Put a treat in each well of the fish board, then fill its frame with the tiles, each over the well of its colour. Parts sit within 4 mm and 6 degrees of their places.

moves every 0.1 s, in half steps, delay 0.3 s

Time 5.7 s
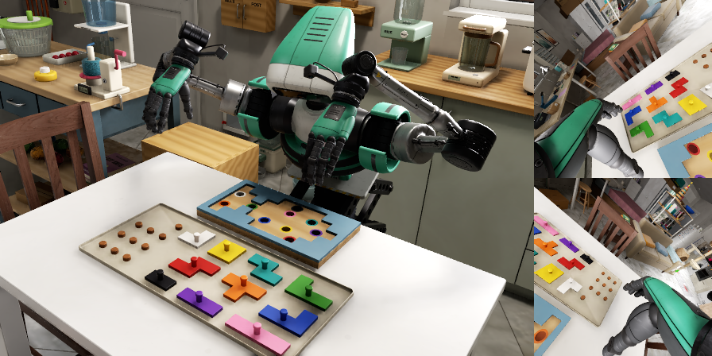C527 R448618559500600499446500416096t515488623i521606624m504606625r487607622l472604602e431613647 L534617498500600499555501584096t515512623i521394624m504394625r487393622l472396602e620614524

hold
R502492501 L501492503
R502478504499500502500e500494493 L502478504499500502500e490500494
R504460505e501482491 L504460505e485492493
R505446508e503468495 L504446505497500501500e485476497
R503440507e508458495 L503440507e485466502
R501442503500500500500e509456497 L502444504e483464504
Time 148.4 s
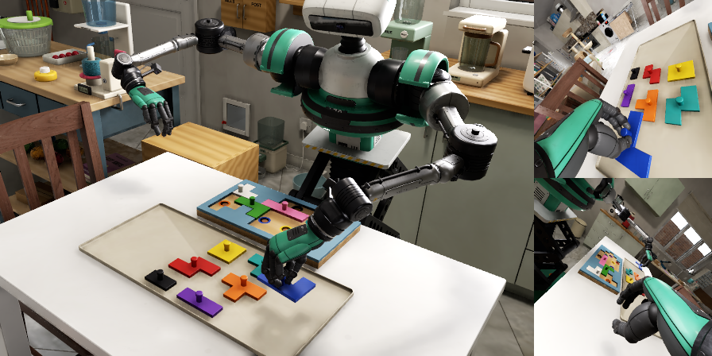C527 R431642598520596481570472434026t515526624i523567625m507567625r491540566l479539559e458591680 L514659463494600500600506501006t515464624i524441625m506444625r490459563l479460557e613610504

L486492619500570500500e474504500
L486498619500568500500e466510502
L486500619502568501500e458510502
L486502619502568501500e452510505
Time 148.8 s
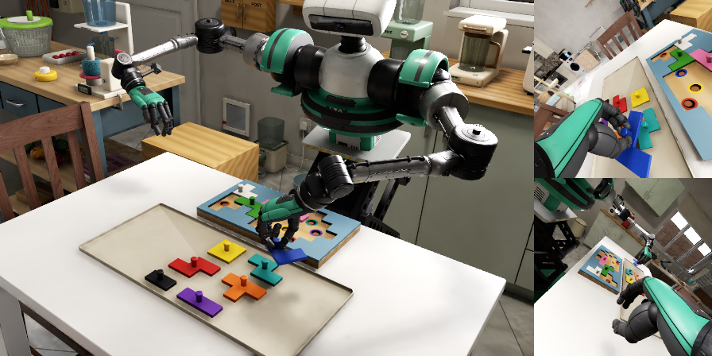C527 R431642598520596481570472434026t515526624i523567625m507567625r491540566l479539559e458591680 L512654489494600501587506450006t516464624i524441625m506444625r490459563l479460557e610610504

L486510619500568500500e446510506
L487512617500568500500
L489520614502562501500
L489528607502552501500
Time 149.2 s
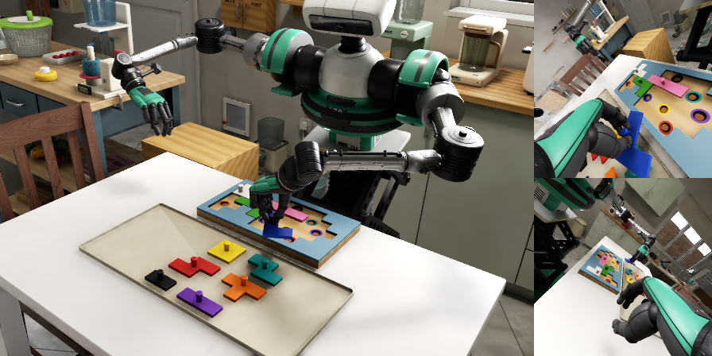C527 R431642598520596481570472434026t515526624i523567625m507567625r491540566l479539559e458591680 L509655510495600503559506419006t516464624i524441625m506444625r490459563l479460557e604611504

L490536579500532500500
L495540549500514500500
L499532521
L500522507
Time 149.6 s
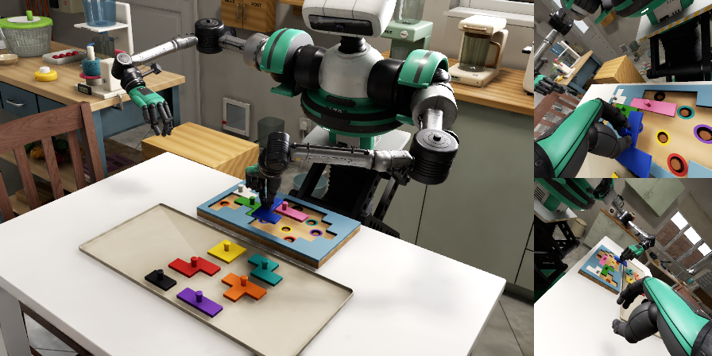C527 R431642598520596481570472434026t515526624i523567625m507567625r491540566l479539559e458591680 L506660536496600505516505401006t516464624i524441625m506444625r490459563l479460557e590616508

L500510500e501498498
hold
hold
hold
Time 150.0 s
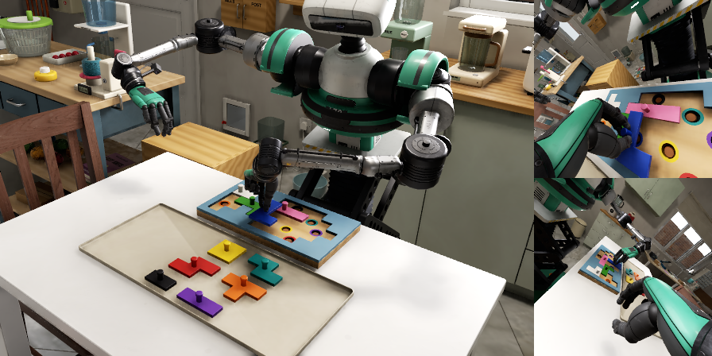C527 R431642598520596481570472434026t515526624i523567625m507567625r491540566l479539559e458591680 L506665540496600505513505401006t516464624i524441625m506444625r490459563l479460557e590618509

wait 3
L500502500498500499500
L497506501496498500500
L497510501
L497514501
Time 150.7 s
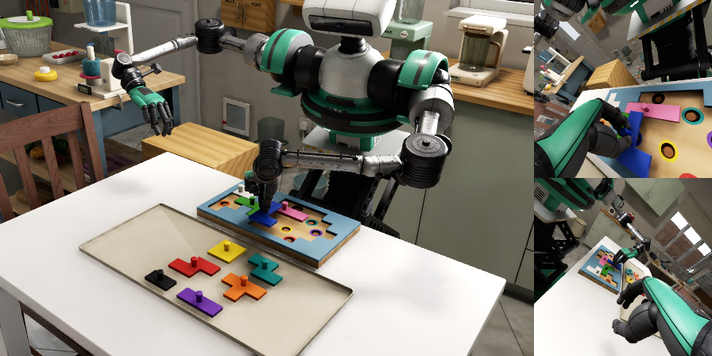C527 R431642598520596481570472434026t515526624i523567625m507567625r491540566l479539559e458591680 L506666540496600505513506401006t516464624i524441625m506444625r490459563l479460557e590618508

L500516500
L500514500
L500510500
L499508502t499498500m500501500
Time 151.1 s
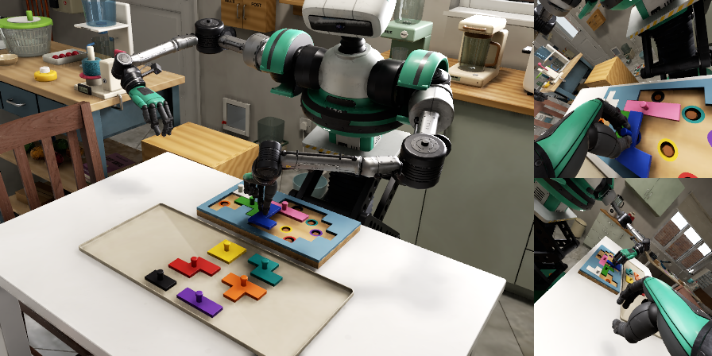C527 R431642598520596481570472434026t515526624i523567625m507567625r491540566l479539559e458591680 L505668540496600503514504401006t516464624i524441625m506444625r490459563l479460557e589618509

L499508502500498500500t500499500i500501500
L500506500500496500500t500501500i500499500m500499500
Li500498500
Lt500502500i500497500m500498500
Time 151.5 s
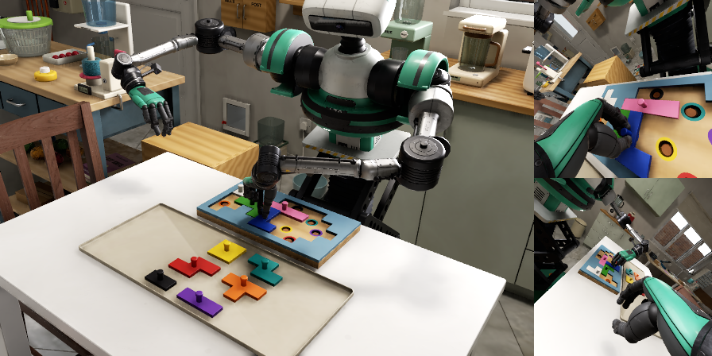C527 R431642598520596481570472434026t515526624i523567625m507567625r491540566l479539559e458591680 L505670540496600503514504401006t515464624i524441625m506444625r490459563l479460557e589619509

Lt500503500i500497500m500497500
Lt500506500i500495500m500492500r500500501
Lt500507500i500494500m500491500r500500502l500500502
Li500497500m500493500
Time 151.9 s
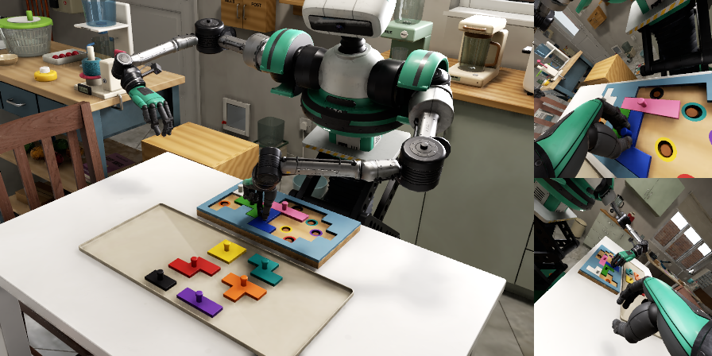C527 R431642598520596481570472434026t515526624i523567625m507567625r491540566l479539559e458591680 L505671540496600503516504401009t515465625i524439625m506443626r490459563l479460557e590620509

Lt500503500r500500502
Ll500501501
L500498500r500501501
L500488500
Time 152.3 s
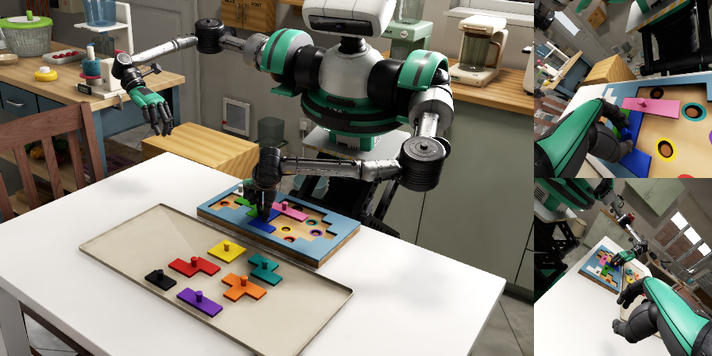C527 R431642598520596481570472434026t515526624i523567625m507567625r491540566l479539559e458591680 L505671540496600503516504401024t515472625i524433625m506434625r490459564l479460558e590620509

L498474499
L494462494500498500500
L488456485500494500500
L471460464500476500500e493476496
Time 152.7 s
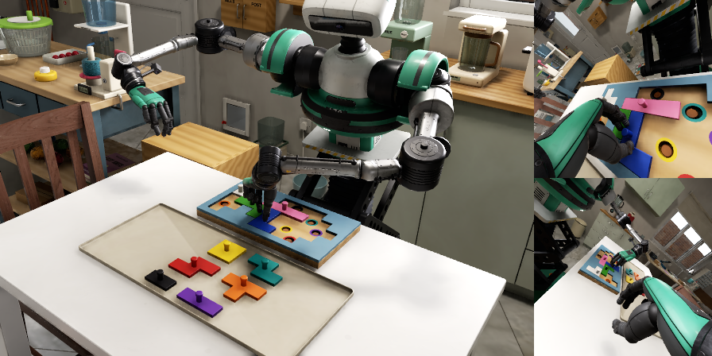C527 R431642598520596481570472434026t515526624i523567625m507567625r491540566l479539559e458591680 L505670540496600503516504401025t515473625i524433625m506433626r490460566l479461559e590619509

L455470445501456498500e495478497
L446480432501440498500e497484498
L444488428501434498500e498490499
L442492427502432501500e498490499
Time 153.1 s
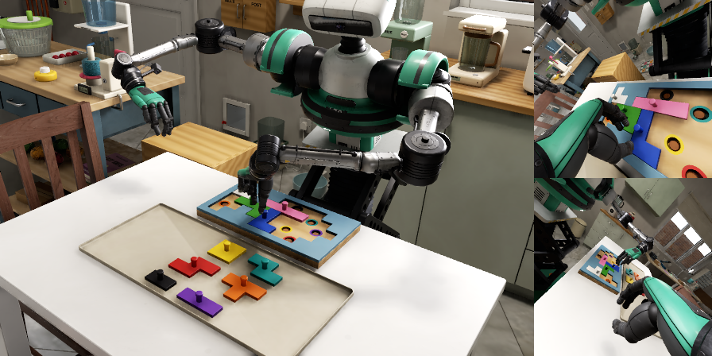C527 R431642598520596481570472434026t515526624i523567625m507567625r491540566l479539559e458591680 L501662535496600503527504404025t515473625i524433625m506433626r490460566l479461559e589616508

L442496427502430501500e496490500
L442500427500430500500e493488500
L444504428499430502500e487488501
L443506430501430503500e483488504
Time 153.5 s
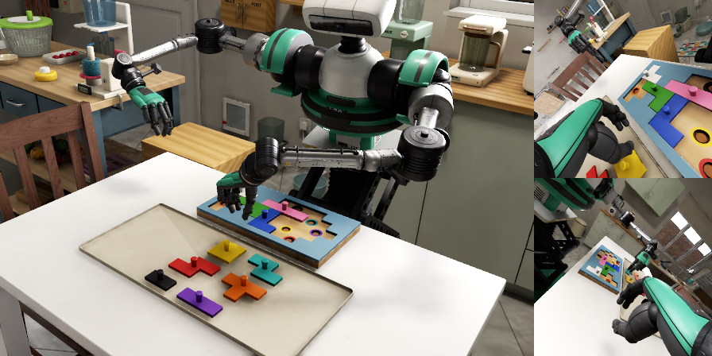C527 R431641598520596481570472434026t515526624i523567625m507567625r491540566l479539559e458591680 L488659519496600503571505430025t515473625i524433625m506433626r490460566l479461559e587612508

L443508430501430503500
L443518430499432502500
L445522434499438502500
L457528449499458502500
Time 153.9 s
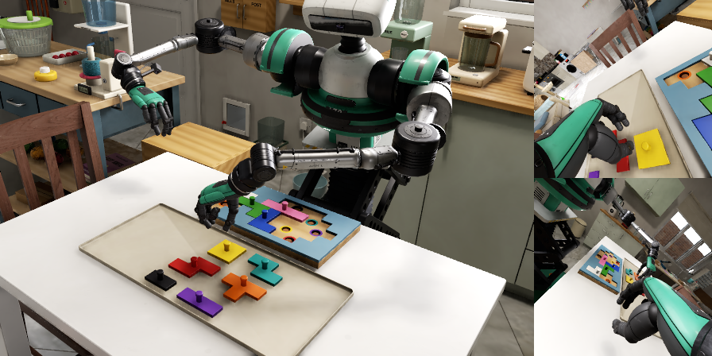C527 R431641598520596481570472434026t515526624i523567625m507567625r491540566l479539559e458591680 L477660506494600502594506466025t515473625i524433625m506433626r490460566l479461559e585610509

L472530466499480502500
L487526482
L495516492497498501500
hold
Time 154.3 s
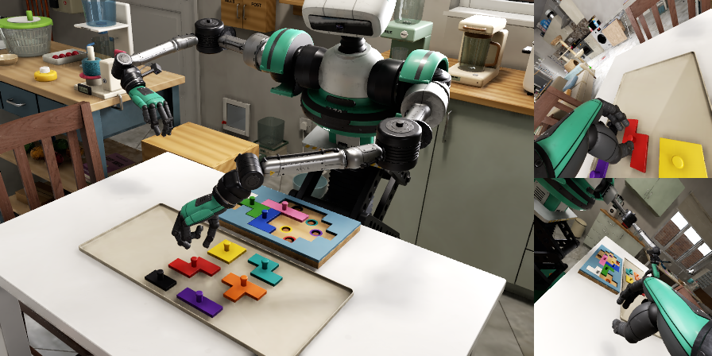C527 R431642598520596481570472434026t515526624i523567625m507567625r491540566l479539559e458591680 L467666494494600501600506502025t515473625i524433625m506433626r490460566l479461559e575611513

hold
L501500503
hold
hold
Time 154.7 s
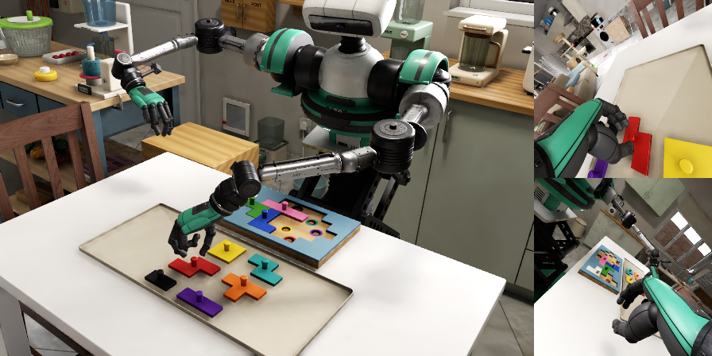C527 R431642598520596481570472434026t515526624i523567625m507567625r491540566l479539559e458591680 L466668492493600500600507503025t515473625i524433625m506433626r490460566l479461559e574612514

hold
L502508501502500501500
L502518501t500496500i500502500m500503500
L502526501t500494500i500504500m500505500
L500526500i500504500m500505500
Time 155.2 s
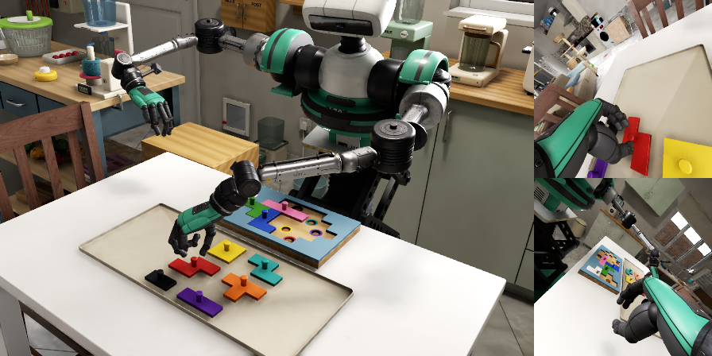C527 R431642598520596481570472434026t515526624i523567625m507567625r491540566l479539559e458591680 L466668493493600500600507503025t515473625i524433625m506433626r490460566l479461559e574612514

L500522500t500495500i500504500m500506500
L500514500t500495500i500504500m500506500
Lt500495500i500504500m500506500
Lt500495499i500504500m500506499
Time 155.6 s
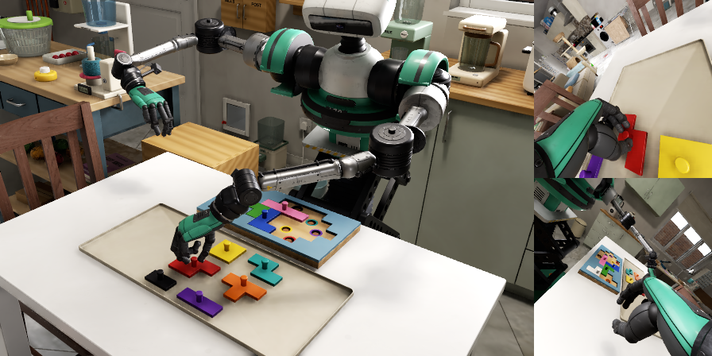C527 R431642598520596481570472434026t515526624i523567625m507567625r491540566l479539559e458591680 L466674493493600501600507503014t515467625i524438625m506439626r490460566l479461559e573615515

Lt500500499i500505500m500500499
L502500501i500505500
Li500505500
Lt500496499i500500499m500503499
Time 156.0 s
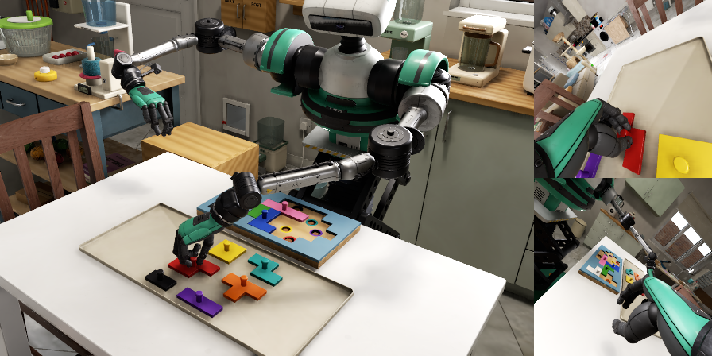C527 R431642598520596481570472434026t515526624i523567625m507567625r491540566l479539559e458591680 L466674493493600501600507503007t516464625i524442625m506443626r490460566l479461559e573615515

Lt500495499r500499498l500499499
Ll500499498
Lr500500498
Li499501500
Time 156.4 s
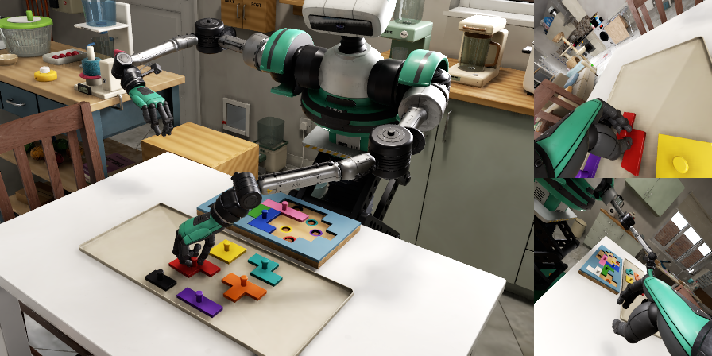C527 R431642598520596481570472434026t515526624i523567625m507567625r491540566l479539559e458591680 L466674493493600501600507503006t515465624i524444625m506443625r490460565l478461559e573615515

L500496500r500500499l501500499
L500486500e499488497
L500472500e504480493
L505450503e513472487
L516436508e527466480
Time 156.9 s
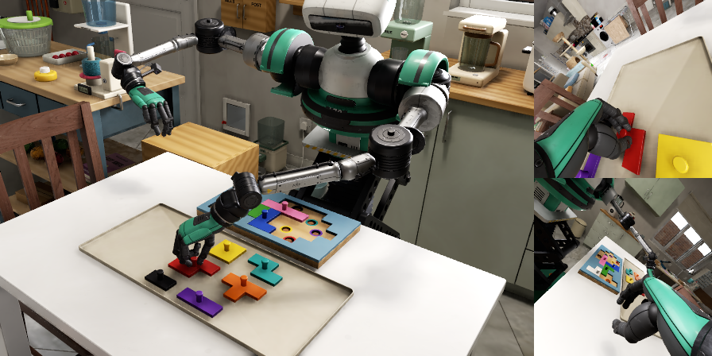C527 R431642598520596481570472434026t515526624i523567625m507567625r491540566l479539559e458591680 L466674493493600501600507503006t515464624i524444625m506442625r490460563l479460557e573615515

L541430521500502500500e557460467
L566440535e582462460
L583454544e595466463
L591468547499502497500
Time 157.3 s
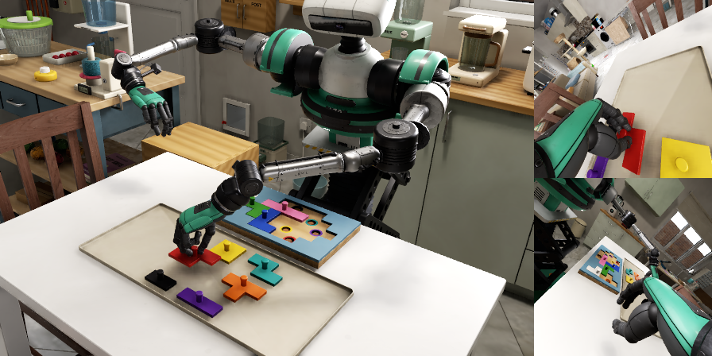C527 R431642598521596481570472434026t515526624i523567625m507567625r491540566l479539559e458591680 L468663494493600500600507503006t515464624i523444625m506442625r490459563l479460557e580608510

L595478549
L595490552499502497500
L595496552500502500500
L595502552498504499500e590490501
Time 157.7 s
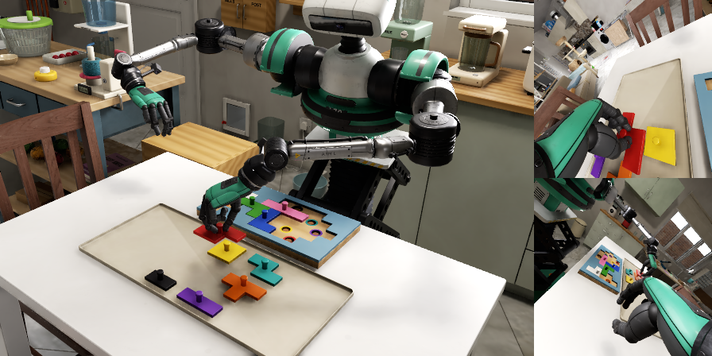C527 R431641598520596481570472434026t515526624i523567625m507567625r491540566l479539559e458591680 L485655502493600499600507502006t515464624i523444625m506442625r490459563l479460557e599602504

L595508552e587492506
L594514550e585498512
L590526548501502498500
L580532542
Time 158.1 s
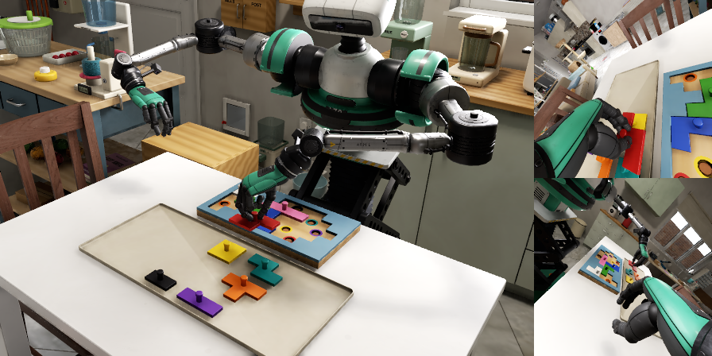C527 R431642598521596481570472434026t515526624i523567625m507567625r491540566l479539559e458591680 L505654513493600497600507500006t515464624i523444625m506442625r490459563l479460557e618600504

L556542531
L530542517
L510532506
L502518501
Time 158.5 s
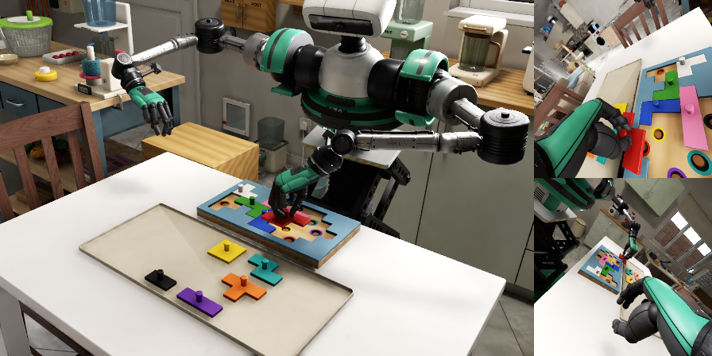C527 R431641598520596481570472434026t515526624i523567625m507567625r491540566l479539559e458591680 L522660522493600497600507500006t515464624i523444625m506442625r490459563l479460557e633603507

hold
L500502500
L500500500498500499500
hold
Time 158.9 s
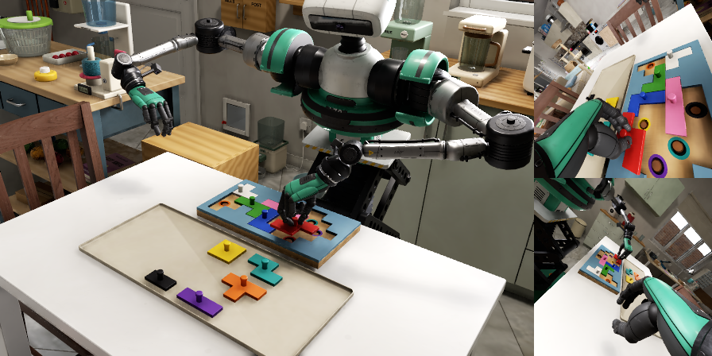C527 R431642598520596481570472434026t515526624i523567625m507567625r491540566l479539559e458591680 L524665523494600498600506499006t515464624i523444625m506442625r490459563l479460557e634604508

hold
hold
hold
L500502500501498503500
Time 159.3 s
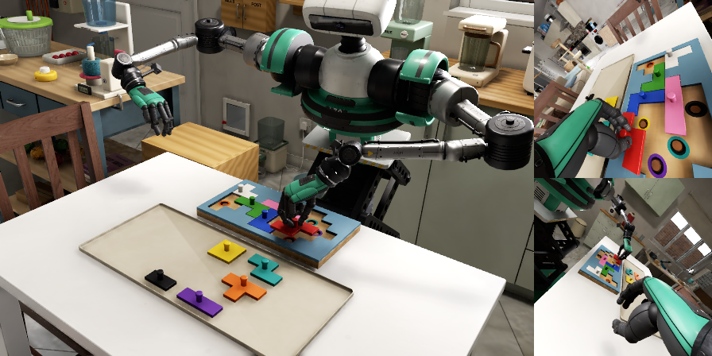C527 R431642598520596481570472434026t515526624i523567625m507567625r491540566l479539559e458591680 L524666523494600497600506499006t515464624i523444625m506442625r490459563l479460557e633605507

L500506500501494503500
L500510500501494503500
L500512500
L500514500500498500500
L500514500
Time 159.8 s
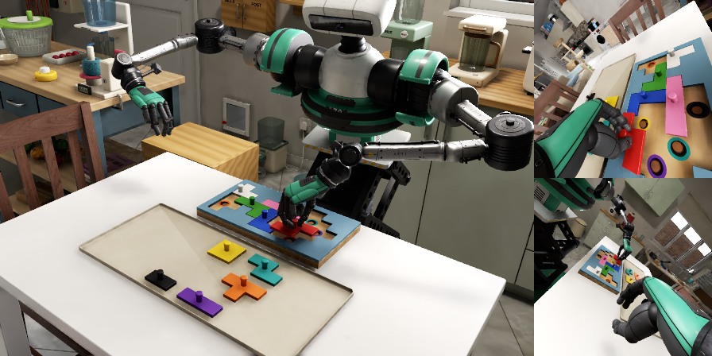C527 R431642598520596481570472434026t515526624i523567625m507567625r491540566l479539559e458591680 L524667523493600497600507502006t515464624i523444625m506442625r490459563l479460557e634605508

L501512498
L500510496t500498500
L499508497500498500500t500499500i500501500m500501500
L500506500500496500500t500501500i500499500m500499500
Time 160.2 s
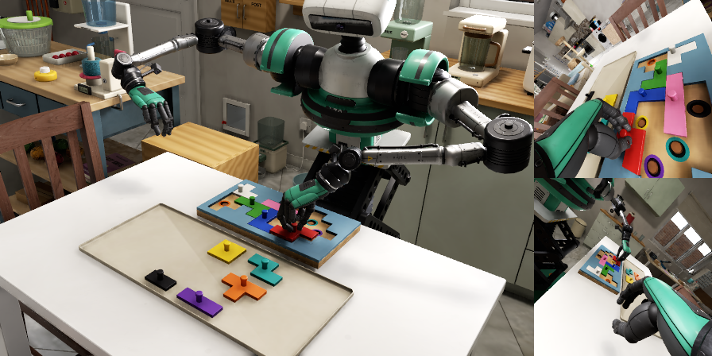C527 R431642598520596481570472434026t515526624i523567625m507567625r491540566l479539559e458591680 L524669523493600497600507503006t515464624i523444625m506442625r490459563l479460557e634607508

L500502500i500498500m500498500
Lt500502500i500497500m500498500
Lt500503500i500497500m500497500
Lt500506500i500494500m500494500r500500501
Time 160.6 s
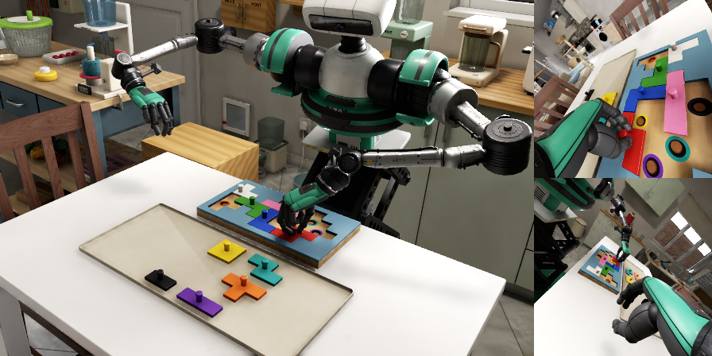C527 R431642598520596481570472434026t515526624i523567625m507567625r491540566l479539559e458591680 L524671522493600497600507505008t515465624i523443625m506442626r490459563l479460557e633608508

Lt500506500i500492500m500493500r500500502l500500502
Lt500505500
Lr500500502
Ll500501501
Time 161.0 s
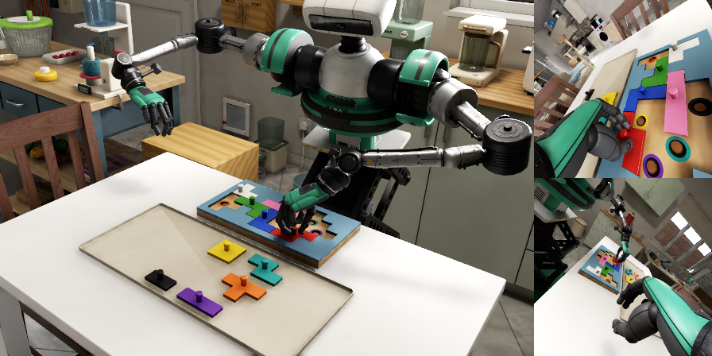C527 R431642598520596481570472434026t515526624i523567625m507567625r491540566l479539559e458591680 L524671522493600497600507505020t515471624i523436625m506435626r491459564l479460557e633608508

R501500498 L500498500
R501500487 L500490500
R505500470 L500480500
R512500441502506501500 L503460499e507478500
R516502415502514504500 L508446498e518472502
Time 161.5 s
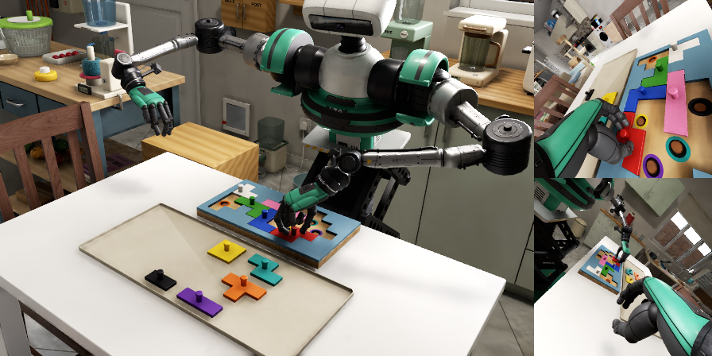C527 R431642598520596481570472434026t515526624i523567625m507567625r491540566l479539559e458591680 L524671522493600497600507505026t515473624i524433625m506433626r491460566l479461559e633608508

R518504398504518505500 L528436494501504503500e539468513
R521506390504520505500 L550436489501510506500
R523506386504522505500 L569444485500514507500
R521508385504524505500 L577454483501514506500
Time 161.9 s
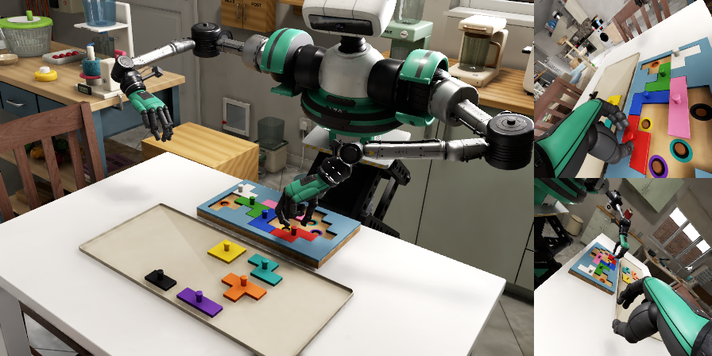C527 R433642587519596481567473431026t515526624i523567625m507567625r491540566l479539559e455595676 L525664522493600497600508505026t515474624i524433625m506433626r491460566l479461559e635604508

R520510387504522505500 L583464482503514507500
R518512386502522504500e477532428 L586470481503516507500
R520512384502524504500e480526423 L588476481503516507500
R521512385504524505500e485524417 L588478481503516507500
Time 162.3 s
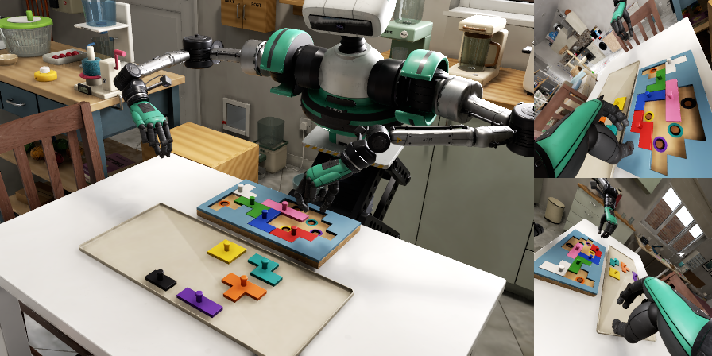C527 R437644565514598483557478421026t515526624i523567625m507567625r491540566l479539559e449602666 L537652519488599498599512497026t515474624i524433625m506433626r491460566l479461559e651600516

R520516387504522505500e489522410 L591482480503516507500
R519518389505522503500 L591484480503516507500
R520520387505522503500 L591486480504514505500
R518522386505524503500 L591488480504514505500
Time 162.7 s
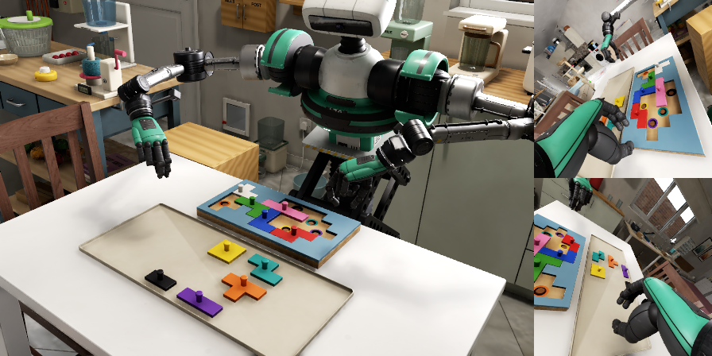C527 R441646541509598484544482412026t515526624i523567625m507567625r491540566l479539559e445609649 L554647516483599501598517487026t515474624i524433625m506433626r491460566l479461559e667600531

R517524388505524503500 L591490480504516505500
R519526389505522503500 L592492478504516505500e520512546
R519530389505522503500 L592494478504516505500
R518534390505524503500 L592496478504514505500
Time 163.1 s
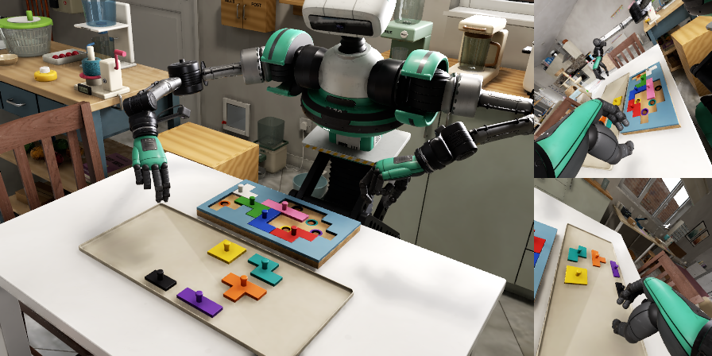C527 R445650518506599488531486406026t515526624i523567625m507567625r491540566l479539559e445613629 L573644512479598504595522477026t515474624i524433625m506433626r491460566l479461559e676600545

R516540394505522503500 L586498481502514504500
R515546403505520503500 L575498484503510502500
R510548428502514504500 L558500487503506499500
R506546454501508503500 L541500491
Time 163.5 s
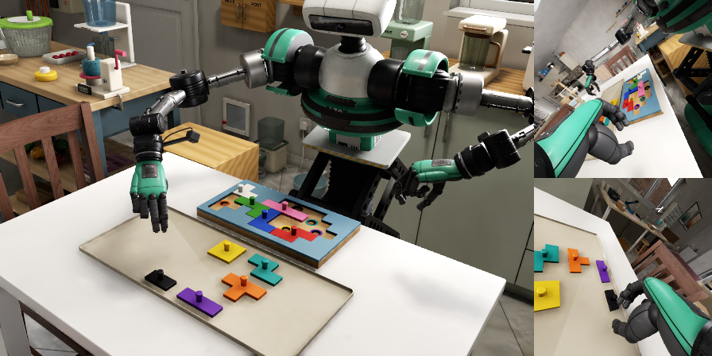C527 R449656496503600491515491402026t515526624i523567625m507567625r491540566l479539559e451614607 L591642508475596509591527468026t515474624i524433625m506433626r491460566l479461559e679602554

R499536480501504503500 L524500496500502500500
R500522493 L513498499
hold
R500504500
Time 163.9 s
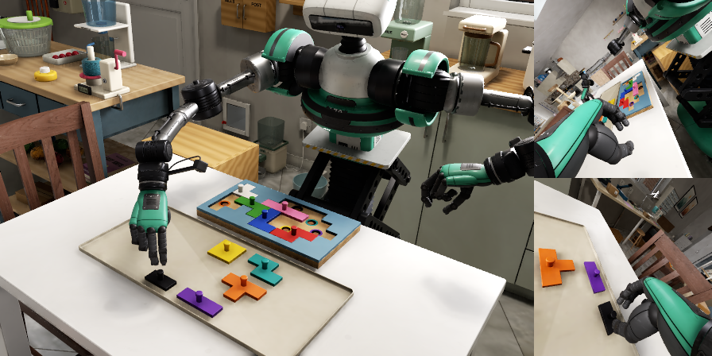C527 R451665480502600494506494400026t515526624i523567625m507567625r491540566l479539559e463615590 L603642505474596511589528464026t515474624i524433625m506433626r491460566l479461559e680602557

L500500500
hold
hold
R499506502
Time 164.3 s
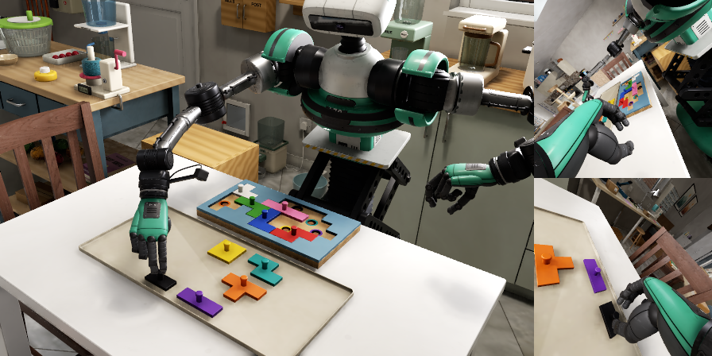C527 R451668479501600494505494400026t515526624i523567625m507567625r491540566l479539559e464616589 L605642505474596511589529463026t515474624i524433625m506433626r491460566l479461559e680602558

R496516502t500502500i500497500m499497500
R496524502498502499500t500504500i500495500m499495500e500504500
R499526502t500504500i500495500m500495500
R497520501t500504500i500495500m500495500
R500514500t500504500i500495500m500495500
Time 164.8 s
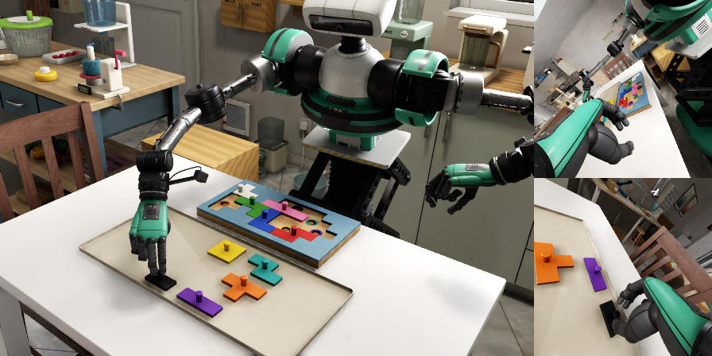C527 R451670480501600494505494400025t515526624i523567625m507566625r491540566l479539559e464617589 L605642505474596511589528463026t515474624i524433625m506433626r491460566l479461559e680602558

Ri500495500m500495500
Rt500504500i500495500m500495500
Rt500504500i500494500m500495500
Rt500499500i500494500m500495500
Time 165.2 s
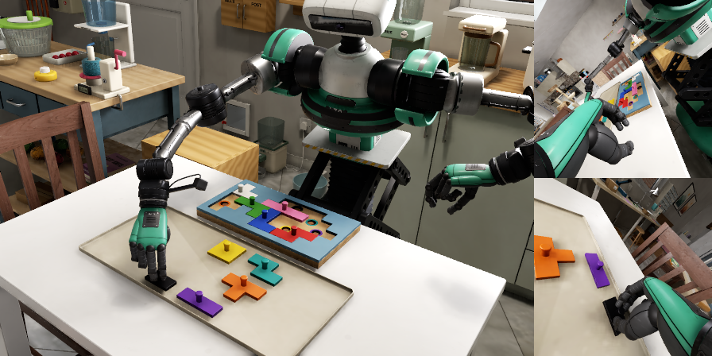C527 R451674480501600494504493400013t515532624i523560626m506559625r491540566l479539559e465618588 L605642505474596511589528463026t515474624i524433625m506433626r491460566l479461559e680602558

Rt500503499i500498499m500499499r500500499
Rr499500498l500500499
Rr500500497l500500498
hold
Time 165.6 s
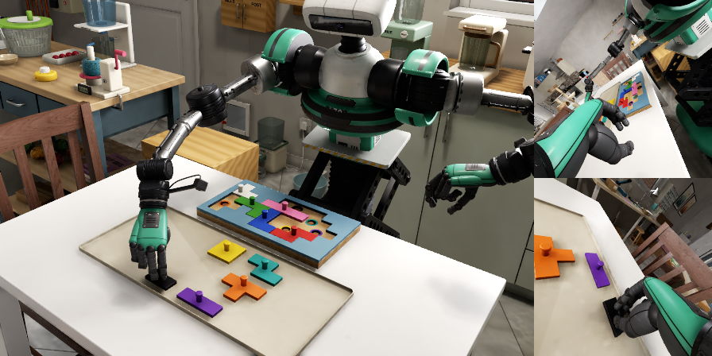C527 R451674480501600493504493400007t515532625i524555626m506554626r491540566l479539559e465618588 L605642505474596511589528463026t515474624i524433625m506433626r491460566l479461559e680602558

hold
R500484500
R502468501
R511446509500498500500
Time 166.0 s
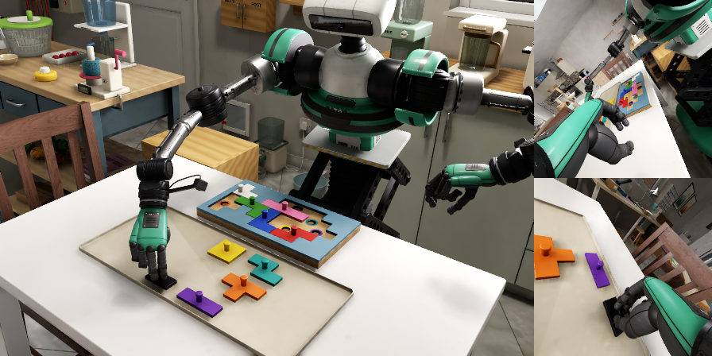C527 R451674480501600493504493400007t515534624i524555626m506555625r490540563l478539558e465618588 L605642505474596511589528463026t515474624i524433625m506433626r491460566l479461559e680602558

R521436523500492500500
R536440540500470500500
R548454552502446501500
R555468559502432501500
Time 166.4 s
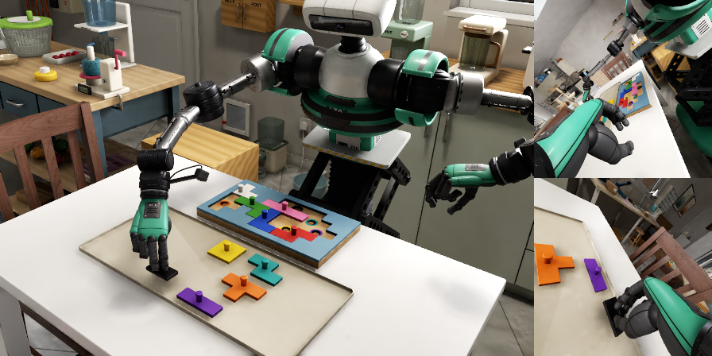C527 R452667481501600493505493400007t515534624i524555626m506555625r491540563l478539557e463616590 L605642504474596511589528463026t515474624i524433625m506433626r491460566l479461559e680602558

R555476559500426500500e485502519
R557484560501422498500e494502510
R557486560501422498500e500502500
R557488560501422498500t501503499r499501499l501500499e503502495
